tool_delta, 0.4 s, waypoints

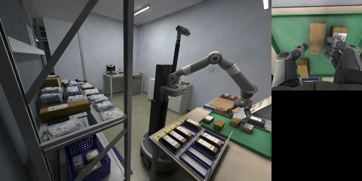R 980 503 813, -1 100 0, 54 0 -84, 59, tips 0 -42 176, 30 40 178, 0 40 178, -30 40 178. Base. Camera 1434, 1 31 95, 100 -3 0

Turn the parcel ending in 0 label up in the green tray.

R513501504500500501501t500500500i500500500m500500500r500500500
